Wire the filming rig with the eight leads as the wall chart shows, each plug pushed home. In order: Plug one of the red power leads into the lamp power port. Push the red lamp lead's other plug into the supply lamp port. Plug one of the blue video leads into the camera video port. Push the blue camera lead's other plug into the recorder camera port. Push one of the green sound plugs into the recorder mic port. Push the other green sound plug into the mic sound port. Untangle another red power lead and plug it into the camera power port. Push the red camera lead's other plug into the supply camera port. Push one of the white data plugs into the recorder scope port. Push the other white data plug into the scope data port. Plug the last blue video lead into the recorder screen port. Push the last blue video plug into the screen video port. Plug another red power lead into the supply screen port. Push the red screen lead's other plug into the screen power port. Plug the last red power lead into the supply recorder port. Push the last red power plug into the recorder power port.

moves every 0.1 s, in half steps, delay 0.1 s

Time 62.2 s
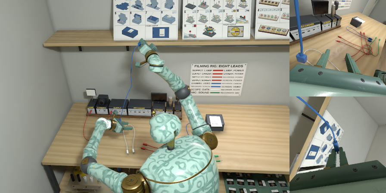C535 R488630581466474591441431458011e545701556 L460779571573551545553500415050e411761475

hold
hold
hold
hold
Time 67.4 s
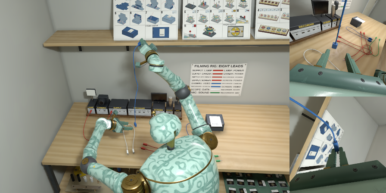C535 R488630581466474591441431458011e545701556 L460779571573551545553500415050e411761475

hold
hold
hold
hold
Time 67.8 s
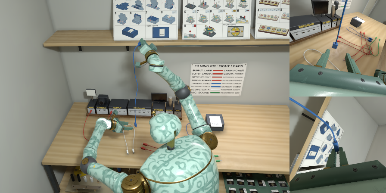C535 R488630581466474591441431458011e545701556 L460779571573551545553500415050e411761475

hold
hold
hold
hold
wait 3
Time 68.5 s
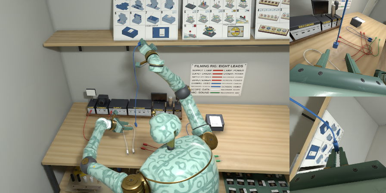C535 R488630581466474591441431458011e545701556 L460779571573551545553500415050e411761475

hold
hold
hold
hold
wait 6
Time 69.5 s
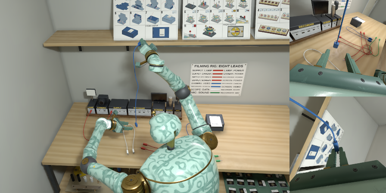C535 R488630581466474591441431458011e545701556 L460779571573551545553500415050e411761475

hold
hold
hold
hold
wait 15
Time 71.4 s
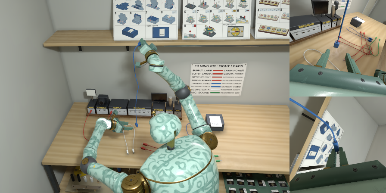C535 R488630581466474591441431458011e545701556 L460779571573551545553500415050e411761475

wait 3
L507500505
L516502514503500501500
L532508526504500500500
L543514534504500500500
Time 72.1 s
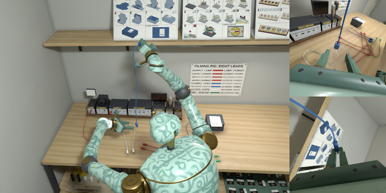C535 R488630581466474591441431458011e545701556 L462779573573551546553501415050e412761477

L545518533504498500500
L539518527
L527514517
L517508511
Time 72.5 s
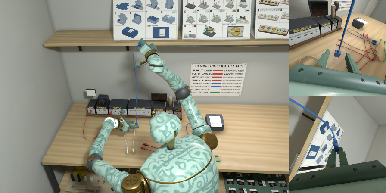C535 R488630581466474591441431458011e545701556 L471783579573550547553503415050e418764482

hold
L503500501
hold
L502498499500500500460
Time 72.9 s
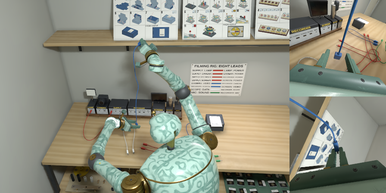C535 R488630581466474591441431458011e545701556 L472784580573550547553503415050e420764484

L502498499500500500460
L501498497500500500468
hold
hold
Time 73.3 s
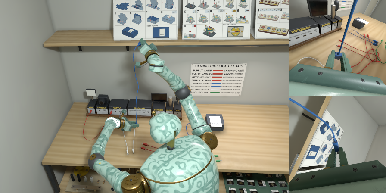C535 R488630581466474591441431458011e545701556 L472784580573550547553503415019e420764484

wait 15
B500501497
B501502489
B502504478
B504507467
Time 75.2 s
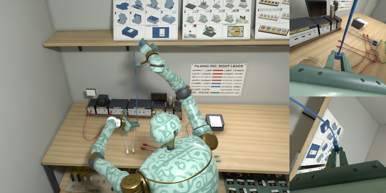C535 R490630582468474591440431460011e546701555 L474784581574550546551503414019e420764485

B505509456
L500498500 B506511446
B507513438
B508514431
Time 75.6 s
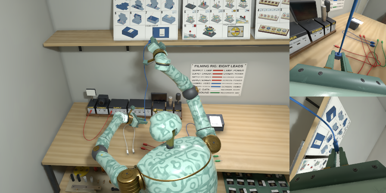C535 R505630587481474595435431468011e556701553 L489784589579550535539503408019e422764499

B509515425
B509516421
B509516420
B510517418
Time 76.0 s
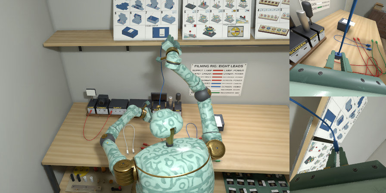C535 R531630591502474597430431483011e572701547 L516784596585550517518503402019e430764523

B510517420
B509515424
B508514427
B508514433
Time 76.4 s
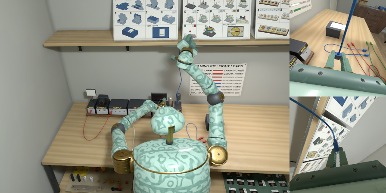C535 R558630589525474593428431500011e588701536 L544784597587550497495503400019e444764546

B507513440
B506510449
B504508459
B503506470
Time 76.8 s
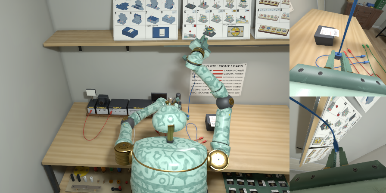C535 R576630583540474588429431512011e598701526 L565784594585550483478503402019e458764561

B502504482
hold
hold
hold
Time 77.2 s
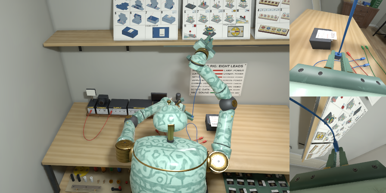C535 R581630581544474586429431515011e601701522 L570784592584550479474503404019e464764565

hold
hold
hold
hold
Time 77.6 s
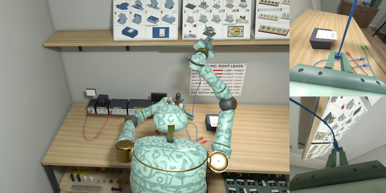C535 R581630581544474586429431515011e601701522 L570784592584550479474503404019e463764565

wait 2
R488516504499496503500 L480502504506506503500
R474536511500488504500 L456506510514512509500
R452572526498478508500 L412514522525522514500
R435600535496472514500e510566540 L378520531537532519500
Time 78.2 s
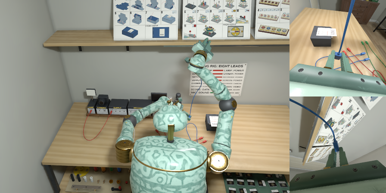C535 R578635583539475589430429511011e601703524 L563785594581555478468508406019e461764565

R422616542494466514500e505574543 L359520537542536519500
R423616539492466515500e506574537 L357520538543534518500
R422620537490464515500e506580533 L357518538543532516500
R422618537490466515500e502578529 L357516538542528514500
